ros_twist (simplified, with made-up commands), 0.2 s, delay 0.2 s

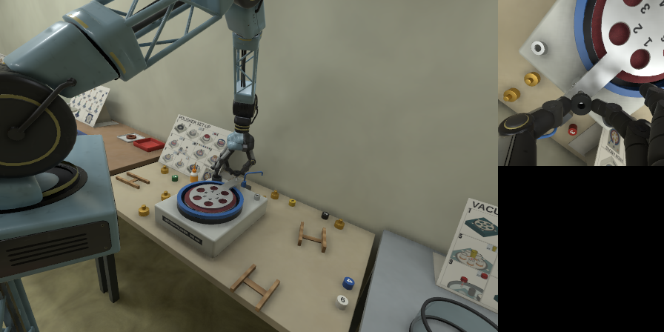R 663 359 174, 1 0 -100, -93 38 -1, 27, tips 0 -26 175, 30 94 176, 0 24 178, -30 101 174. Base. Camera 162 -456 630, 52 75 -41, 85 -51 13

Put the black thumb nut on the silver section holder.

twist: {linear: {x: 0.001, y: 0.000, z: -0.029}, angular: {x: 0.00, y: 0.00, z: 0.00}}
gripper: {position: 0.012}
thumb: {thumb_x: 0.000, thumb_y: 0.000, thumb_z: 0.000}
index: {index_x: 0.000, index_y: 0.000, index_z: 0.000}
middle: {middle_x: 0.000, middle_y: 0.000, middle_z: 0.000}
ring: {ring_x: 0.000, ring_y: 0.000, ring_z: 0.000}
cmd_vel: {linear: {x: 0.000, y: 0.000}, angular: {z: 0.00}}
